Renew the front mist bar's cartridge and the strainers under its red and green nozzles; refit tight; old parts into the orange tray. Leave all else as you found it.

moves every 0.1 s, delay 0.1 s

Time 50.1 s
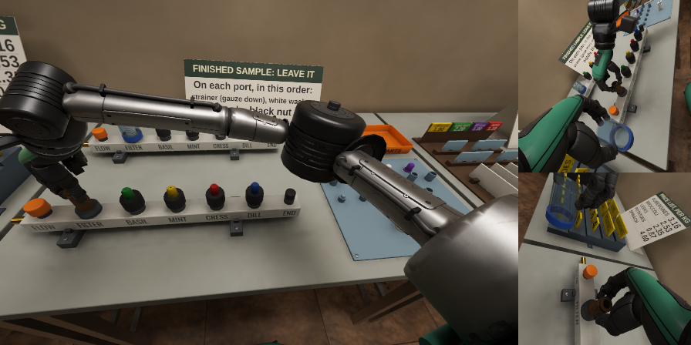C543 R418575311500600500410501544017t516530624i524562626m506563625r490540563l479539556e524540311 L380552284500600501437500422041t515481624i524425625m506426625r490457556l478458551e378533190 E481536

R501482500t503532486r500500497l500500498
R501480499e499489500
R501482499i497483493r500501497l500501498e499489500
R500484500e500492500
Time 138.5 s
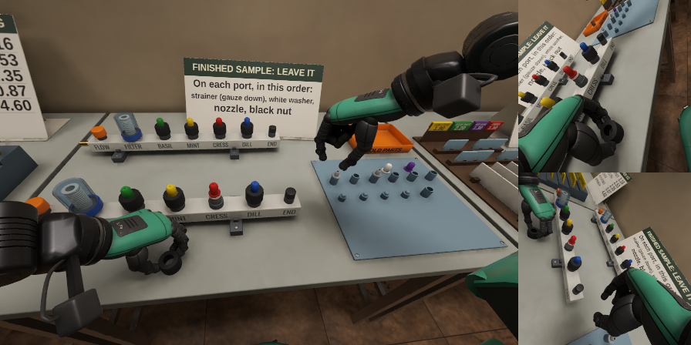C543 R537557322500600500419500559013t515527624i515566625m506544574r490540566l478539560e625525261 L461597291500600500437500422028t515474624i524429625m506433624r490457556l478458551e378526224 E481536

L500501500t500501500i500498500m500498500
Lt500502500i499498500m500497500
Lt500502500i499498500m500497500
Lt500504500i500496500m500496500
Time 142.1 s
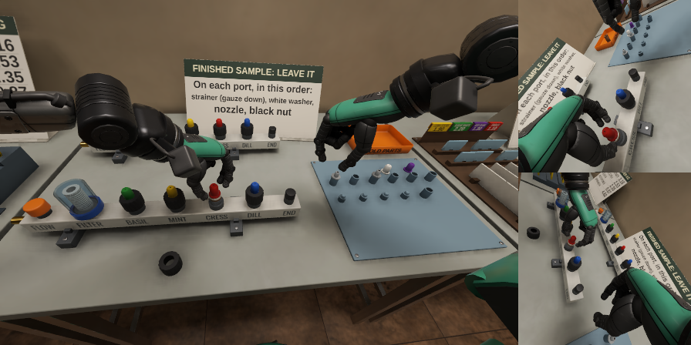C543 R537558323500600500419500559013t515527624i515566625m506544574r490540566l478539560e625525261 L481576318500600500437500422028t516473624i523430625m507430625r490460565l479461559e395513252 E481536

Lt499504501i501498501m500499501r500500501l500500501
Lt499501501i500502501m500501501
Lt500497501i500506500m500506501l500500501
Lt500490500i500509499m500512500
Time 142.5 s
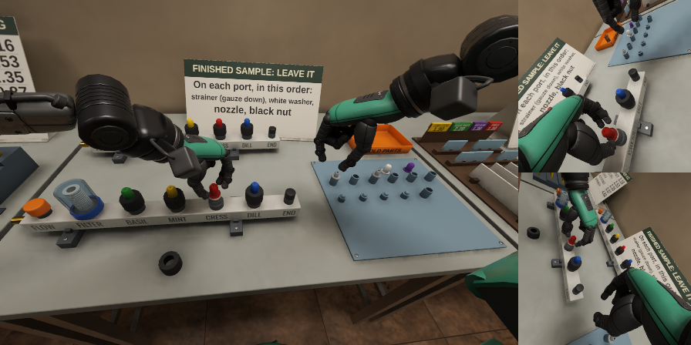C543 R537558323500600500419500559013t515527624i515566625m506544574r490540566l478539560e625525261 L481576318500600500437500422027t515474624i524432626m507431626r490460566l479461560e395513252 E481536

Lt500495499i500504499m500503499l500500499
Lt500499500i500502500m500502500
Li500502500m500501500
Lt501495499m500505499r500500499
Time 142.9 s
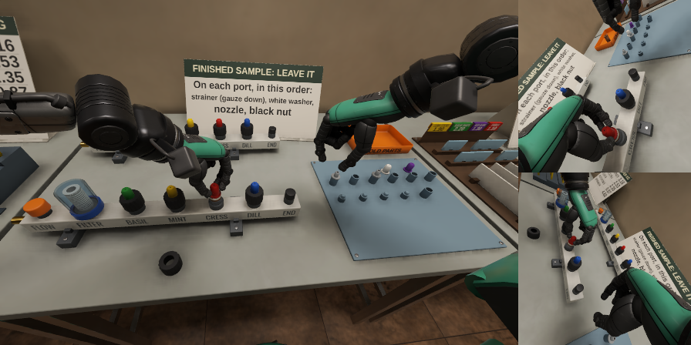C543 R537558323500600500419500559013t515527624i515566625m506544574r490540566l478539560e625525261 L481576318500600500437500422015t515468624i524438625m507438625r490459566l479461559e395513252 E481536

Lt501489497i499504499m499507498r500500497l500500498
L500499500t501488496i499504498l501500497
L500493500t501490497i499505498r500500497e502494499
L500486500t501490497i499506498m500504498r500500497l501499497
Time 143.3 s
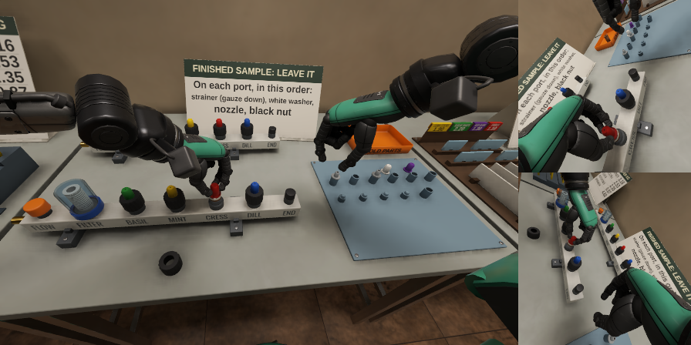C543 R537558323500600500419500559013t515527624i515566625m506544574r490540566l478539560e625525261 L481575318500600500437500422010t515465624i524439625m506442625r490460563l479461557e395513252 E481536

L500482496
L499483490m500505498r500500497l500499498
L498490479r500500497l500500498
L496498470
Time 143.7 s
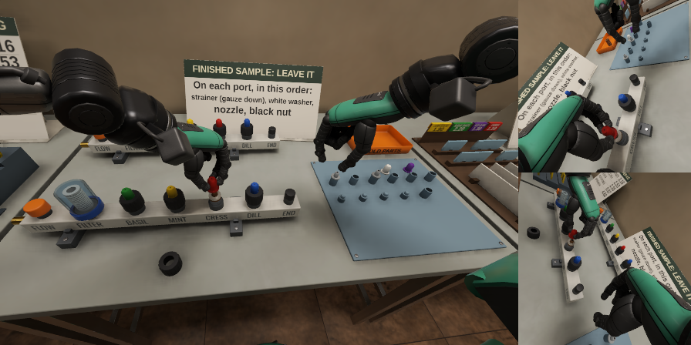C543 R537558323500600500419500559013t515527624i515566625m506544574r490540566l478539560e624526261 L481569315500600500437501422010t515466624i524440625m506442625r490460560l479460554e395510250 E481536

L495506464t500489497i499507498r500499497l500499498
L496514463t500488497e489501482
L497523470r499499498
L498531478t501488496m500505498r499499499l500499499
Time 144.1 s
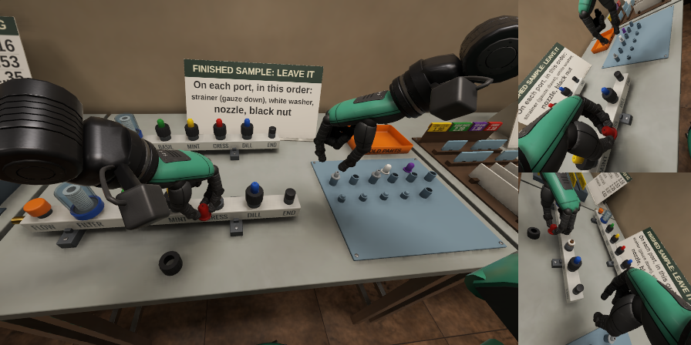C543 R537558323500600500419500559013t515527624i515566625m506544574r490540566l478539560e625525261 L479573301500600501437501422009t515465624i524440625m506442625r491459557l479459552e389509242 E481536

L499538487499500500500
L500543494
L500540498e502515513
L500532499e502513509
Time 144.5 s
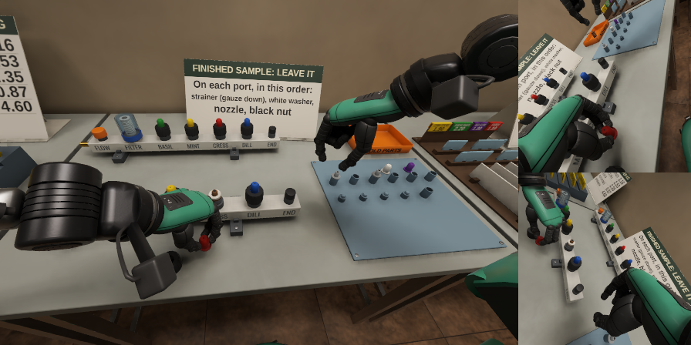C543 R537558322500600501419500559013t515527624i515566625m506544574r490540566l478539560e625525261 L479589296500600500437500422009t515465624i524440625m506442625r490458556l478458551e387516243 E481536

L500522499
L500513499
L499506499
hold
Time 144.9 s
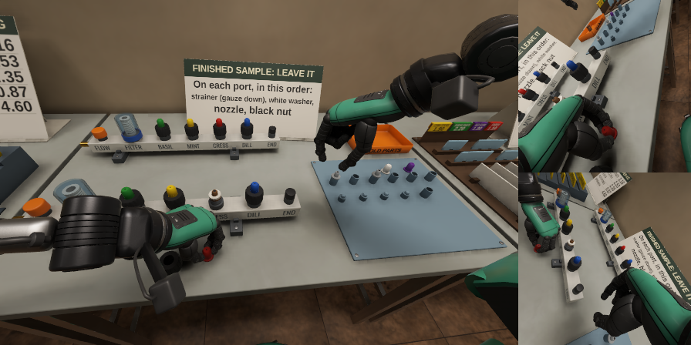C543 R537558323500600501419500559013t515527624i515566625m506544574r490540566l478539560e625525261 L478598296500600500437500422009t515465624i524440625m506442625r490458556l478458551e388521246 E481536

L500500500
hold
Lt501491497i499506498m500504498r500499500
Lt500497499i499502499m500501499
Lt500501500i500499500m500499500r500501500
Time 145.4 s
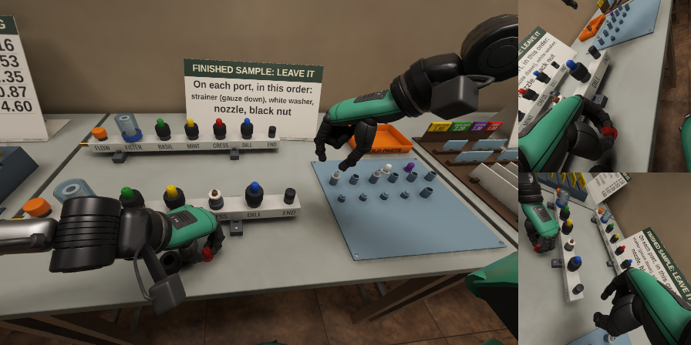C543 R537558322500600500419500559013t515527624i515566625m506544574r490540566l478539560e625525261 L478598296500600500437501422009t515466624i524440625m506442625r490458556l478458551e388521246 E481536

Lt500501500i500498500r500501500
Lt500501500i500498500m500498500
Lt500502500i500497500m500497500
Lt500506500i500495500m500492500r500500501l500501501
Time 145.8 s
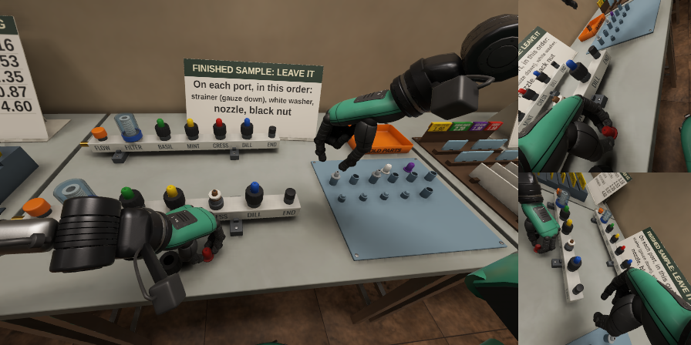C543 R537558322500600500419500559013t515527624i515566625m506544574r490540566l478539560e625525261 L478598296500600500437500422014t514467624i524438625m506440625r490458556l478458551e388522246 E481536

Lt500510500i500491500m500489500r500502503l500500503
Lr500501506l500502505
Ll500501503
Lr500500503l501502505
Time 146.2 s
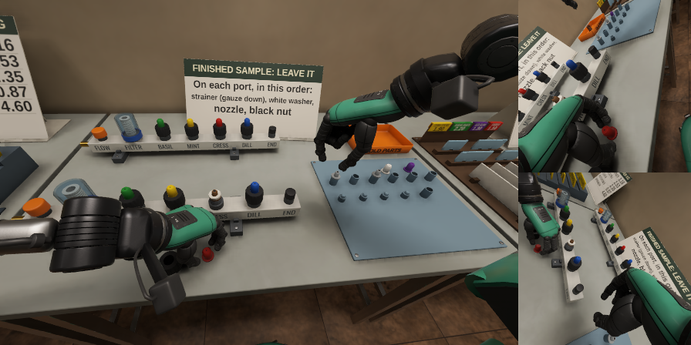C543 R537558322500600500419500559013t515527624i515566625m506544574r490540566l478539560e625525261 L478598296500600500437500422033t514477624i524429625m506429625r490460562l478460555e388522246 E481536

Lr500500502l501501503
L500498500r500500502l501501503
L500492500r500500502
L500485500r500500502l500500501
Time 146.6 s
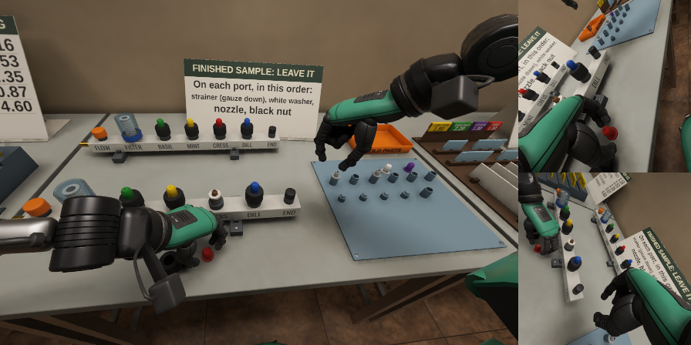C543 R537558322500600500419500559013t515527624i515566625m506544574r490540566l478539560e625525261 L478597296500600500437500422034t514478624i524428625m506429625r490460564l479461559e388521246 E481536

L500484501r500500502
L500486501
L500484502
L501478505
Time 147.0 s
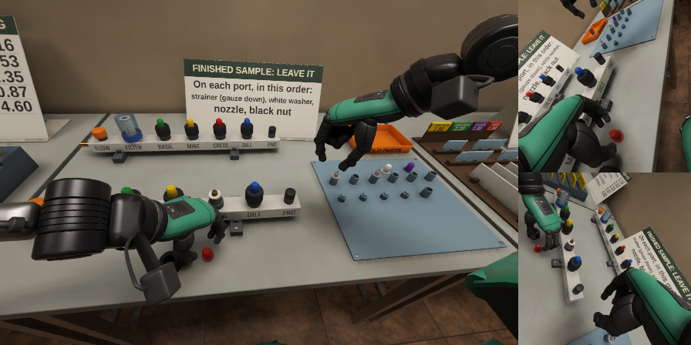C543 R537558322500600500419500559013t515527624i515566625m506544574r490540566l478539560e625525261 L478591296500600500437500422034t514478624i524428625m506429625r490460566l478461559e388518244 E481536

L501469508e504482496
L501461512e504479495
L502463518
L503469523
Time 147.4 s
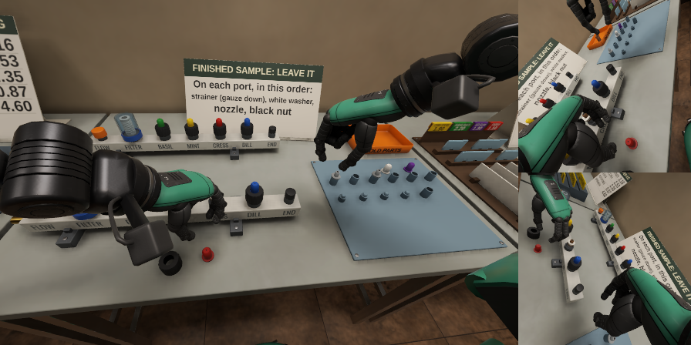C543 R537558323500600501419500559013t515527624i515566625m506544574r490540566l478539560e625526261 L479577300500600500437500422034t514478624i524428625m506429625r490460566l478461559e389512242 E481536

L503479529
L504486534
L504496531
L503503524e510499513
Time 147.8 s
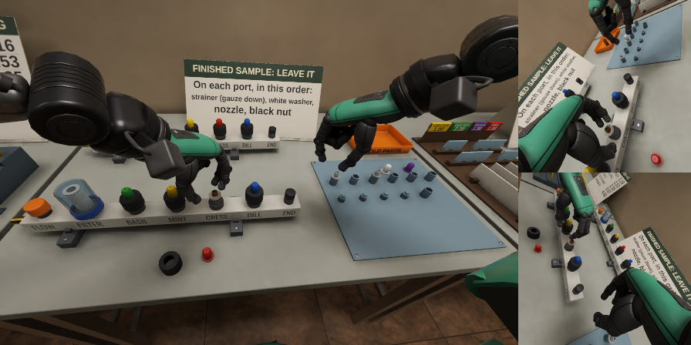C543 R537558323500600500419500559013t515527624i515566625m506544574r490540566l478539560e625525261 L481569313500600499437500422034t514478624i524428625m506429625r490460566l478461559e393509247 E481536

L501509514e507501509
L500510506
L500508501
L500502500
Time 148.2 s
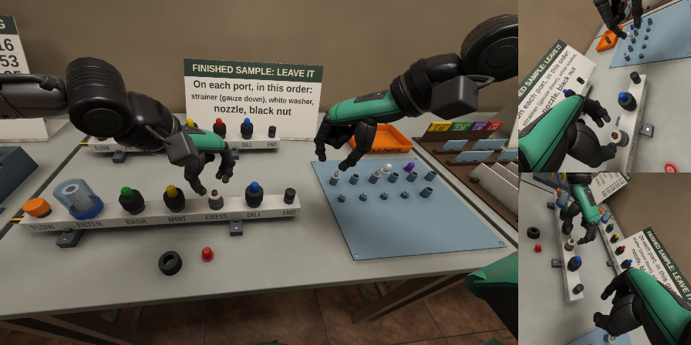C543 R537558322500600500419500559013t515527624i515566625m506544574r490540566l478539560e625525261 L481572318500600499437500422034t514478624i524428625m506429625r490460566l478461559e396510252 E481536

L500500500
hold
L500501500t501501500i500499500m500499500
L500507500t501496500i499501500m500501500r500500499
L500514500t501500500m500500501r500500501
L500516500t500496500m500502500r500500499
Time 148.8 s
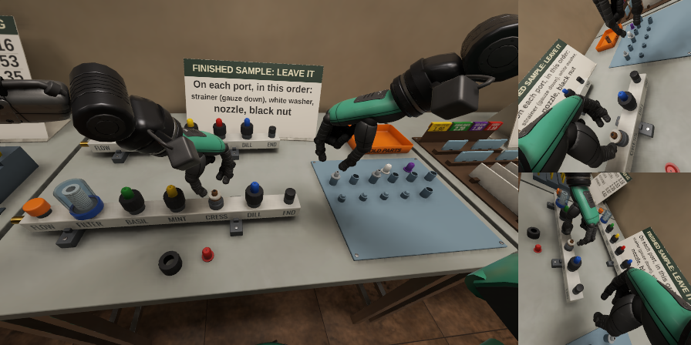C543 R537558322500600501419500559013t515527624i515566625m506544574r490540566l478539560e625525261 L481574318500600500437500422034t515477624i524428625m506428625r490460566l478461559e396510252 E481536

L500513499t500502500m500500501r500500501
L500507499501500501500
Lm500499500
L500499500500500500500
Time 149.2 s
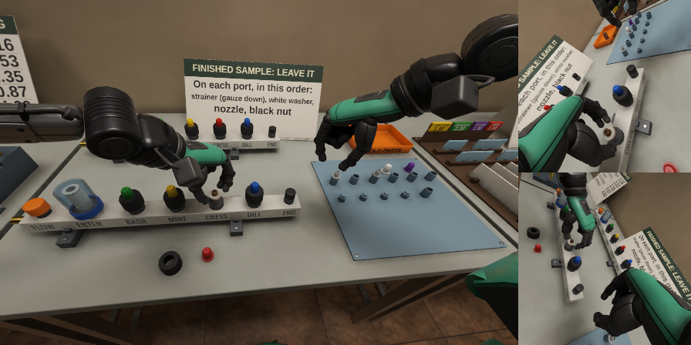C543 R537558322500600500419500559013t515527624i515566625m506544574r490540566l478539560e625525261 L481579318500600500437500422033t515477624i523429625m506429626r490460566l478461559e396512253 E481536

L500499500
hold
Lt500498500i501501500m500503500
Lt500496500i501504500m500505500
Lm500505500
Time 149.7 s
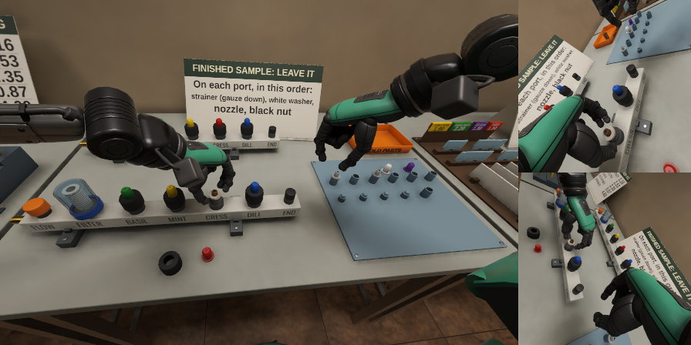C543 R537558322500600500419500559013t515527624i515566625m506544574r490540566l478539560e625525261 L481579318500600500437500422033t515478624i523429625m506429625r490460567l478461559e396512253 E481536

Lt500497500i500504500m500505500
Lt500497500i500504500m500505500
Li500504500
Lt500497500i500504500
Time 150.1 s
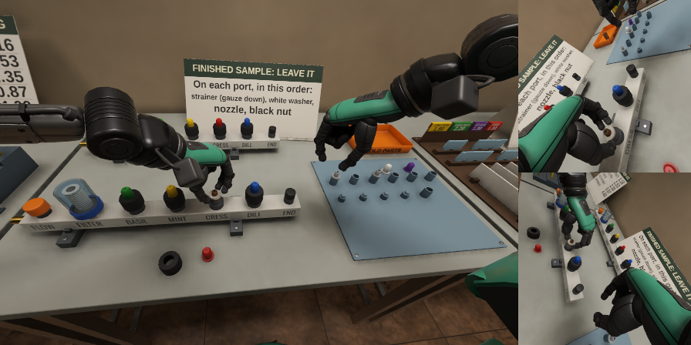C543 R537558322500600500419500559013t515527624i515566625m506544574r490540566l478539560e625525261 L481579318500600500437500422023t515473624i524434625m506436625r490460567l478461559e396512253 E481536

Lt500497500
Lt500499500i499500500r500500499
Lt500495499i499502500m500503499r500500498l500500499
Lt500494498i499502499r500500497l501500497
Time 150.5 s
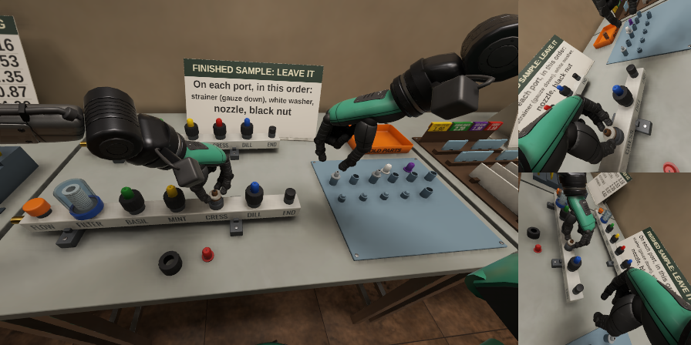C543 R537558322500600500419500559013t515527624i515566625m506544574r490540566l478539560e625525261 L481579318500600500437500422020t515472624i524437625m506437625r490460566l478461559e396512253 E481536

L500497500t500493499i500504499m500505499r500500497
L500493500r500500497l501499497
L500490500t500495499m500504499r500500497l500500498
L500490500t501496499i499502500m500503499r500500497l500500498
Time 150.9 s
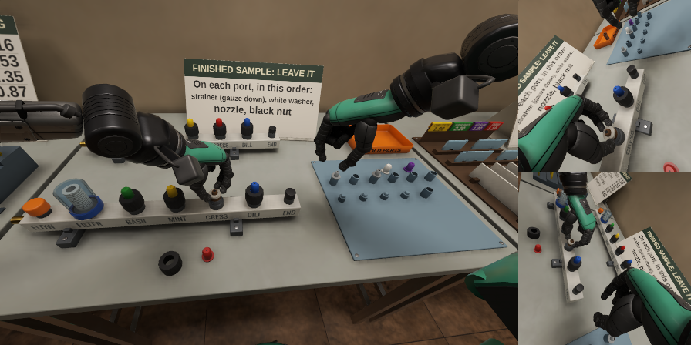C543 R537558322500600500419500559013t515527624i515566625m506544574r490540566l478539560e625525261 L481578318500600500437500422018t515471624i524437625m506439626r490460563l479461556e396512253 E481536

L500489500r500499498l500499498
L500489500m500502499e501494498
L500492500t500495499e501494498
hold
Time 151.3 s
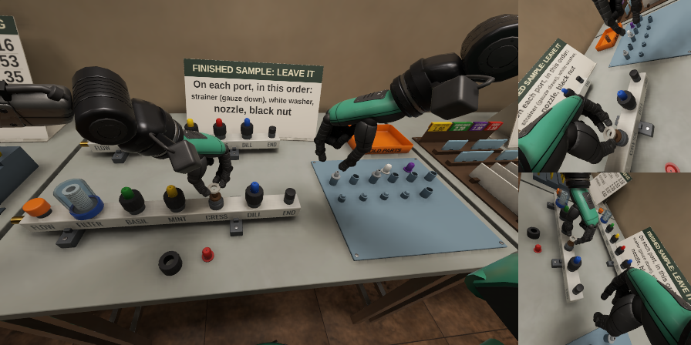C543 R537558323500600500419500559013t515527624i515566625m506544574r490540566l478539560e625525261 L481574318500600500437500422019t516472624i523437626m506439626r490459560l479460554e396511252 E481536

hold
hold
L499497492
L497494484
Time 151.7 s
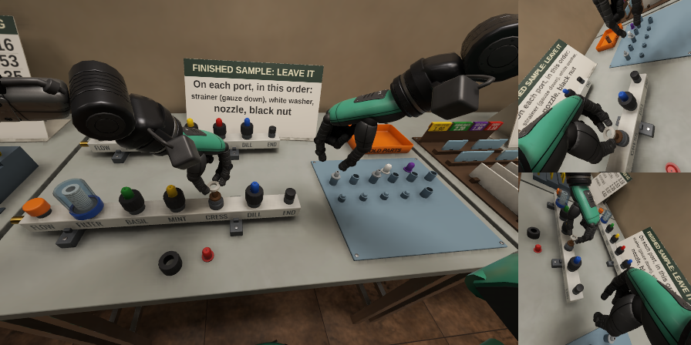C543 R537558322500600500419500559013t515527624i515566625m506544574r490540566l478539560e625525261 L481573318500600500437500422019t515472624i523437626m506439626r490459560l479459554e396510252 E481536

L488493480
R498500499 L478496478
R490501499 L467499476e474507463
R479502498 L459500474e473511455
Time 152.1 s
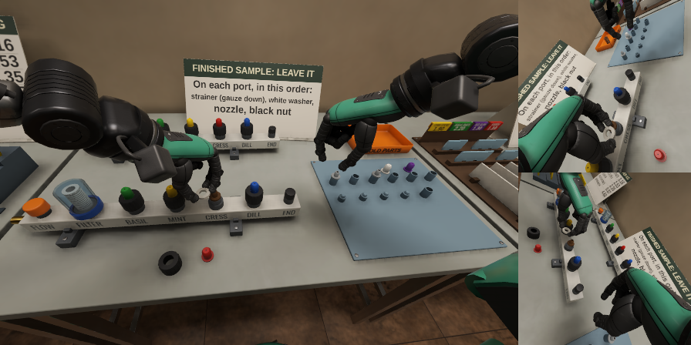C543 R537558322500600500419499559013t515527624i515566625m506544574r490540566l478539560e624526261 L476571311500600501437500422019t515472624i523437626m506439626r490459560l479459554e390510244 E481536

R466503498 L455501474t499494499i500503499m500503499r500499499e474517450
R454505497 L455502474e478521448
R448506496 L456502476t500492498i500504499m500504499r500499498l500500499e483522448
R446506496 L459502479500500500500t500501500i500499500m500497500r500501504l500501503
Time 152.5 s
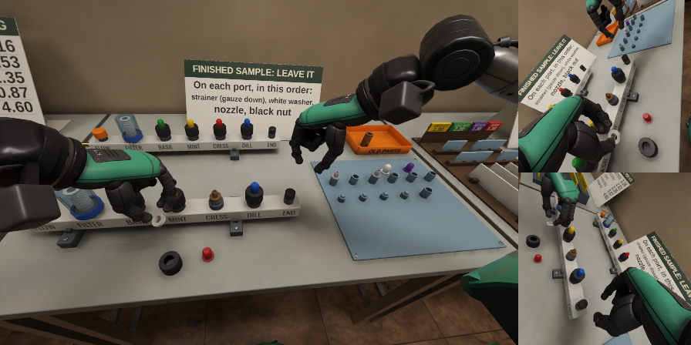C543 R523560322500600500419500559013t515527624i515566625m506544574r490540566l478539560e619533277 L457571300500600501437500422013t515468624i523439625m506441625r490459559l479459554e380517223 E481536

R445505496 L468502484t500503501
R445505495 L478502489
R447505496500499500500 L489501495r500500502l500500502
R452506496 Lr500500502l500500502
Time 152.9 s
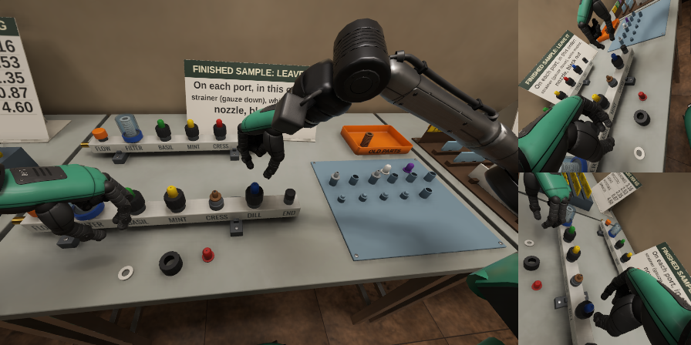C543 R500563320500600500419500559013t515527624i515566625m506544574r490540566l478539560e599546301 L444572292500600501437501422015t515469624i523438625m506438625r490460563l478460556e377526206 E481536

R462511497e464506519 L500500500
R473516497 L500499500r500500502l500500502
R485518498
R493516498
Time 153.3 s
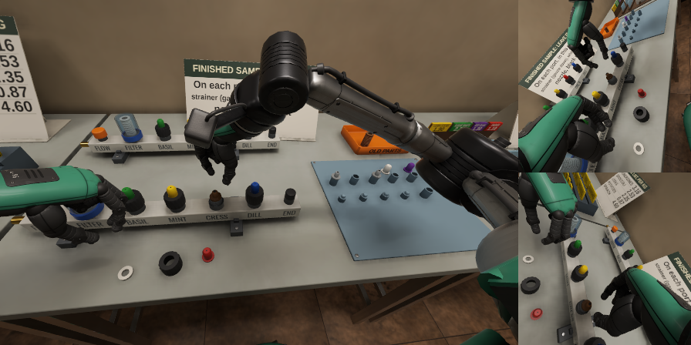C543 R483567318500600500419501559013t515527624i515566625m506544574r490540566l478539560e582549310 L443572292500600500437500422016t515469624i523438625m506438625r490460565l478460558e377526205 E481536

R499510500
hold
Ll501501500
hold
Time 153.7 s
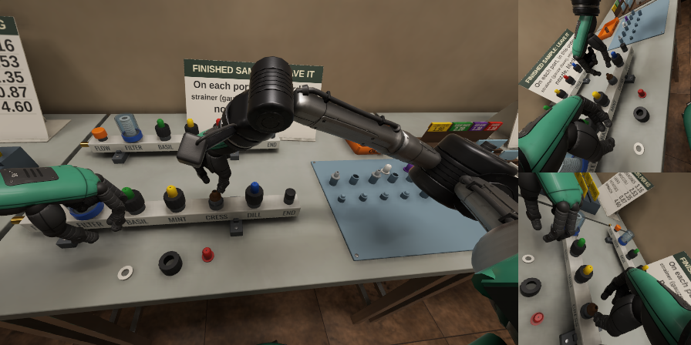C543 R481572318500600500419500559013t515527624i515566625m506544574r490540566l478539560e581552310 L442572292500600500437500422016t515469624i523438625m506438625r490460566l478460559e376526205 E481536

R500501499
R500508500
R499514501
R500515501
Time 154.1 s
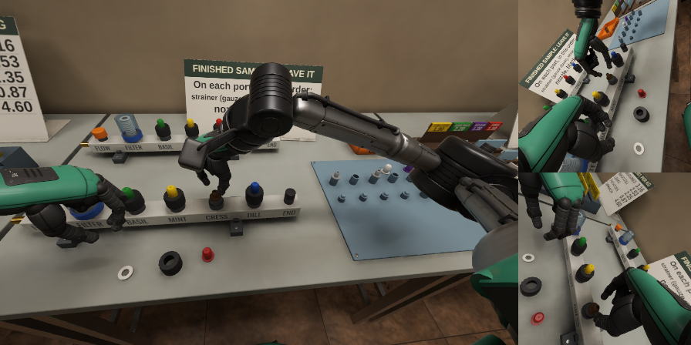C543 R481574318500600500419500559013t515527624i515566625m506544574r490540566l478539560e582552310 L442572292500600500437500422016t515469624i523438625m506438625r491460566l479461559e377526205 E481536

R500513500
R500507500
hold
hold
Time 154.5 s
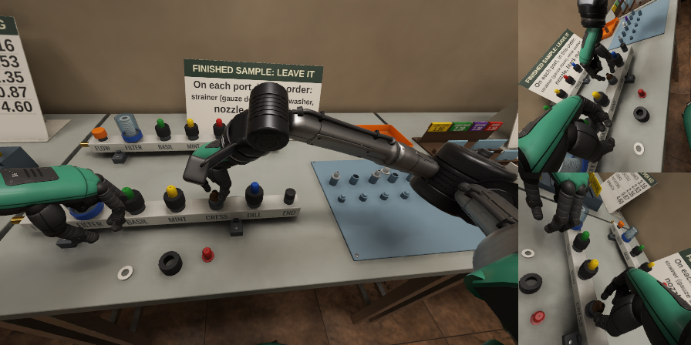C543 R481578318500600500419500559013t515527624i515566625m506544574r490540566l478539560e583555308 L442572292500600500437500422016t515469624i523438625m506438625r491460566l479461559e376526205 E481536

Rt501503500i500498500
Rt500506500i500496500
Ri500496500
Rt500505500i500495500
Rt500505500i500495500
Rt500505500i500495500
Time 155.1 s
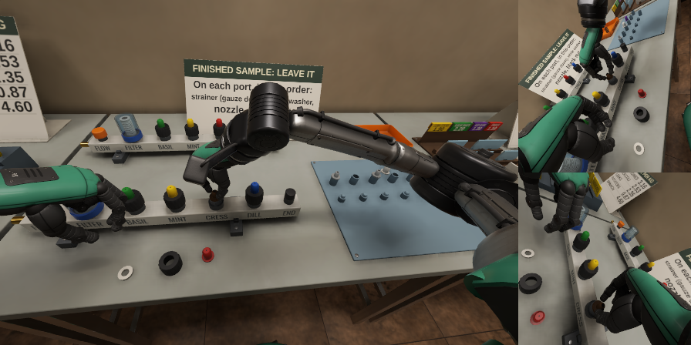C543 R481578318500600500419500559005t515533624i516562625m506544574r490540566l478539560e583555308 L442572292500600500437500422016t515469624i523438625m506438625r491460566l479461559e376526205 E481536

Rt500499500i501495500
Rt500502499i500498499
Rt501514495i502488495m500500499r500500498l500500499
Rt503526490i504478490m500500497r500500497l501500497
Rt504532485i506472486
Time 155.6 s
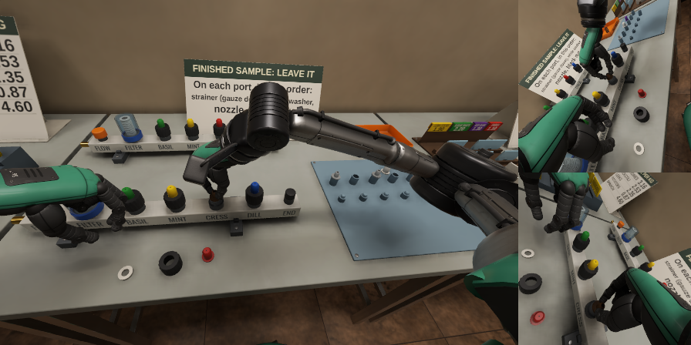C543 R481578318500600500419500559001t515535624i516557625m506544574r490540566l478539560e583555308 L442572292500600500437500422016t515469624i523438625m506438625r491460566l479461559e377526205 E481536

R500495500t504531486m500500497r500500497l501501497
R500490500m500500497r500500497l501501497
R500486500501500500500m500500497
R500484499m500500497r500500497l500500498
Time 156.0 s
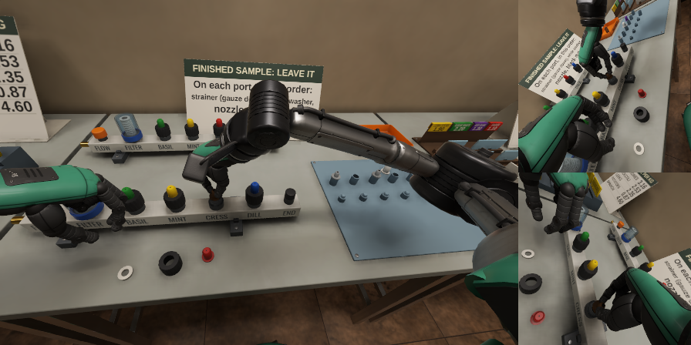C543 R481577318500600500419500559000t515537624i516557625m507544569r490540561l479540555e582554309 L442572292500600500437500422016t515469624i523438625m506438625r491460566l479461559e377526205 E481536

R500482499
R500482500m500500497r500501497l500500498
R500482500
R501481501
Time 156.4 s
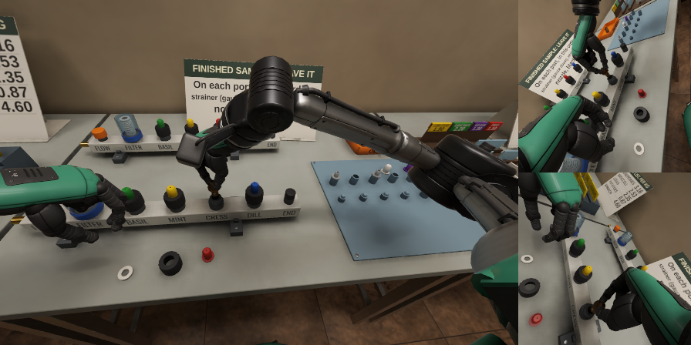C543 R481571318500600501419499559000t515537624i516557625m507544567r490540559l479540554e581552310 L442572292500600500437500422016t515469624i523438625m506438625r491460566l479461559e376526205 E481536

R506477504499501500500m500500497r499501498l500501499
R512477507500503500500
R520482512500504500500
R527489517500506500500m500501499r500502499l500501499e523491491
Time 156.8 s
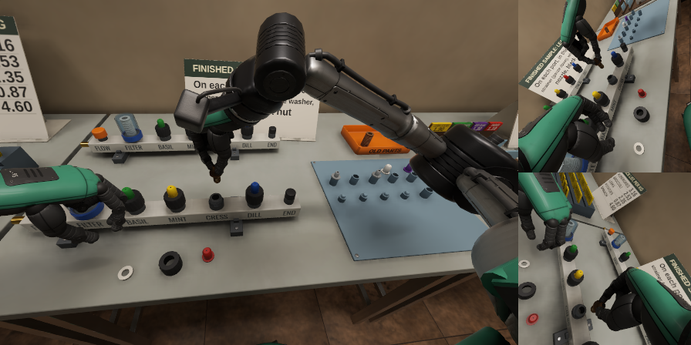C543 R483561320500600500420500560000t515537624i516557625m507544564r490541557l478541552e581548311 L442572292500600500437500422016t515469624i523438625m506438625r491460566l479461559e377526205 E481536

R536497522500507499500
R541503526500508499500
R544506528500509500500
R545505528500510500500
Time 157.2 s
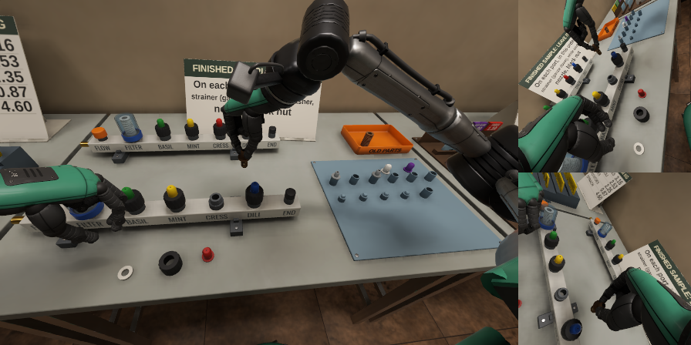C543 R498559329500600500427500568000t515537624i516557625m507545563r490543556l478542551e593545305 L442572292500600500437500422016t515469624i523438625m506438625r491460566l479461559e376526205 E481536

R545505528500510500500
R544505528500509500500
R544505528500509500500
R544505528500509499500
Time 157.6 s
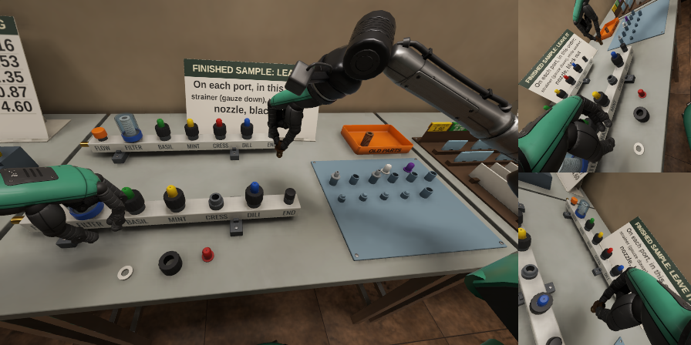C543 R517562342500600500437500578000t515537624i516557625m507545563r490543556l478542551e607543294 L442572292500600500437500422016t515469624i523438625m506438625r491460566l479461559e376526205 E481536

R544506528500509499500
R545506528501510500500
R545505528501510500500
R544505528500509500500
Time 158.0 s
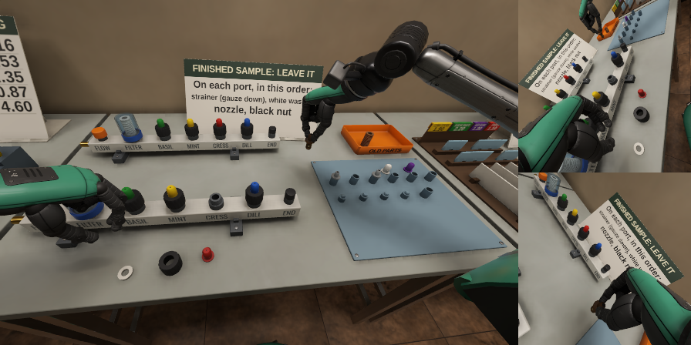C543 R536564354500600500448500586000t515537624i516557625m507545563r490543556l478542551e615539284 L442572292500600500437500422016t515469624i523438625m506438625r491460566l479461559e376526205 E481536

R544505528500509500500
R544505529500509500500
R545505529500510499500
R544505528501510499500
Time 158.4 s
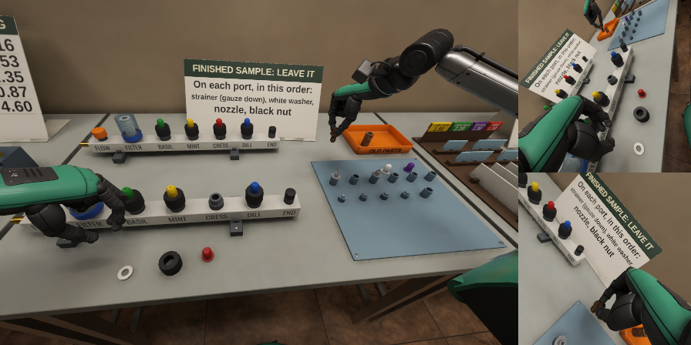C543 R556566366500600500461500592000t515537624i516557625m507545563r490543556l478542551e618537280 L442572292500600500437500422016t515469624i523438625m506438625r491460566l479461559e376526205 E481536

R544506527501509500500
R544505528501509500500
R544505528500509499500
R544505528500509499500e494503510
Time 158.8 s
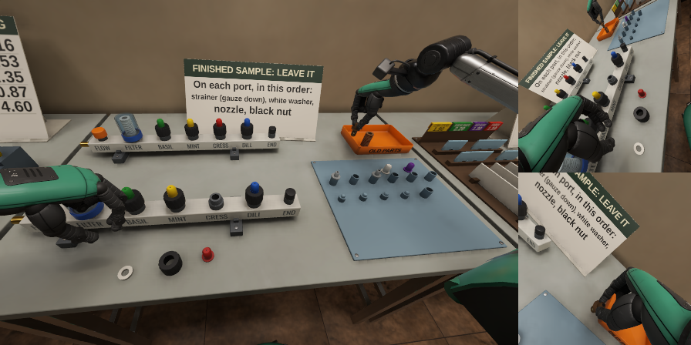C543 R577569380500600500475500597000t515537624i516557625m507545563r490543556l478542551e617538282 L442572292500600500437500422016t515469624i523438625m506438625r491460566l479461559e376526205 E481536

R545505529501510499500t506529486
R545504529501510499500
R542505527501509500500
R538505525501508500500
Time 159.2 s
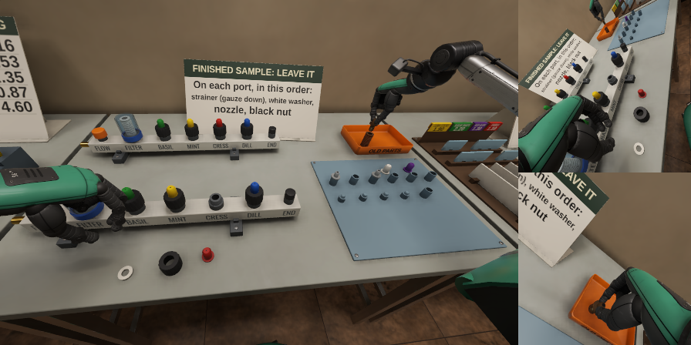C543 R594571391500600500488500599000t515537624i516557625m507545563r490543556l478542551e614540286 L442572292500600500437500422016t515469624i523438625m506438625r491460566l479461559e376526205 E481536

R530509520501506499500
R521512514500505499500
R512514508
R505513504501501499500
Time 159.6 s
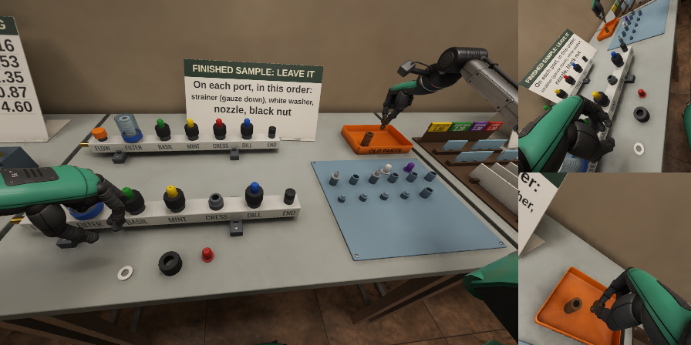C543 R608576400500600500497500600000t516537624i516557625m507545563r490543556l478542551e608542293 L442572292500600500437500422016t515469624i523438625m506438625r491460566l479461559e376526205 E481536

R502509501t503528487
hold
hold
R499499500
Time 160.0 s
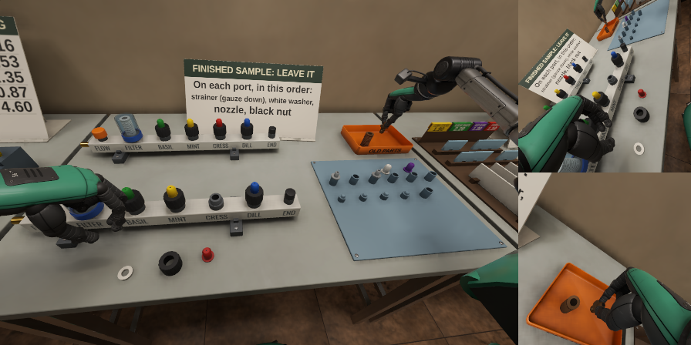C543 R609580401500600500498500600000t516537624i516557625m507545563r490543556l478542551e607543293 L442572292500600500437500422016t515469624i523438625m506438625r491460566l479461559e376526205 E481536

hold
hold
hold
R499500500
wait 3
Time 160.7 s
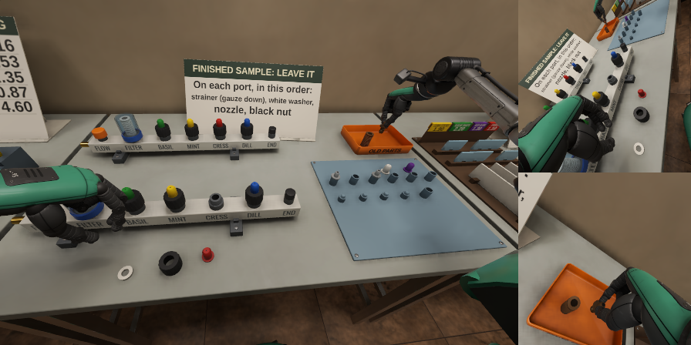C543 R609580401500600500498500600000t516537624i516557625m507545563r490543556l478542551e607544293 L442572292500600500437500422016t515469624i523438625m506438625r491460566l479461559e376526205 E481536

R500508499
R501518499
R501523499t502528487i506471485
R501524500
